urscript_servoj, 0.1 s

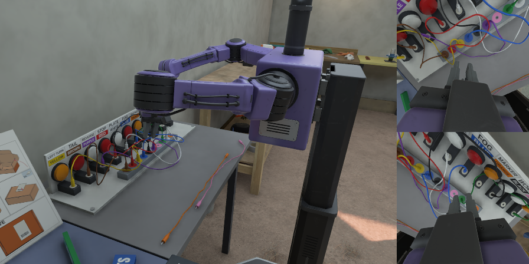R joints 96 31 75 90 -73 -75 33, 592 -86 174, 27 14 -95, 73 -67 11, 18. L joints 100 44 73 114 -81 -77 49, 505 110 176, 29 -12 -95, -70 -70 -13, 18. Torso joints 801. Base. Camera -29 1000 634, 33 -86 -40, -93 -37 4
servoj([1.6794, 0.5482, 1.3121, 1.5630, -1.2805, -1.3063, 0.5680]) # right
rq_move(206) # right
servoj([1.7389, 0.7693, 1.2680, 1.9860, -1.4078, -1.3477, 0.8554]) # left
rq_move(205) # left
set_torso([0.801])
set_base([0.000, 0.000, 0.0000])

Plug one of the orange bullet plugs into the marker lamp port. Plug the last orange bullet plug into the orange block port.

servoj([1.7919, 0.5659, 1.2823, 1.7201, -1.1142, -1.5730, 0.6717]) # right
rq_move(204) # right
servoj([1.8562, 0.8420, 1.2399, 2.0928, -1.1824, -1.6093, 0.8120]) # left
set_torso([0.805])
